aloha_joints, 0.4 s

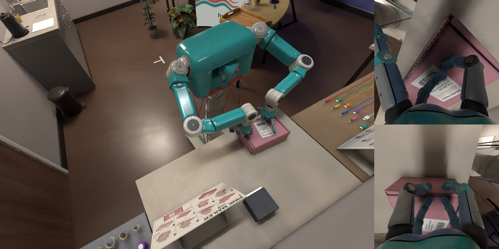R joints 64 31 -68 101 69 -90 -51, 404 -83 89, 1 1 -100, -64 77 0, 30, tips 0 -21 123, 22 0 123, 0 22 123, -21 0 123. L joints 63 33 -70 103 67 -88 -26, 406 92 81, 4 -1 -100, 27 96 0, 0, tips 0 23 111, 100 0 105, 0 13 97, -97 0 107. Torso joints 471. Base. Camera 765 -564 1035, -53 21 -82, 51 85 -11
[1.108, 0.572, -1.224, 1.792, 1.169, -1.544, -0.451, 0.00, 0.000, 0.023, 0.111, 0.100, 0.000, 0.105, 0.000, 0.013, 0.097, -0.097, 0.000, 0.107, 1.110, 0.544, -1.193, 1.771, 1.196, -1.577, -0.885, 0.24, 0.000, -0.021, 0.123, 0.022, 0.000, 0.123, 0.000, 0.022, 0.123, -0.021, 0.000, 0.123, 0.471, 0.000, 0.000, 0.000]

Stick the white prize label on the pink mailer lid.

[1.096, 0.564, -1.235, 1.774, 1.155, -1.528, -0.461, 0.00, 0.000, 0.023, 0.111, 0.100, 0.000, 0.105, 0.000, 0.015, 0.095, -0.098, 0.000, 0.106, 1.105, 0.535, -1.206, 1.754, 1.192, -1.574, -0.899, 0.25, 0.000, -0.022, 0.123, 0.022, 0.000, 0.123, 0.000, 0.024, 0.123, -0.037, 0.000, 0.128, 0.471, 0.000, 0.000, 0.000]
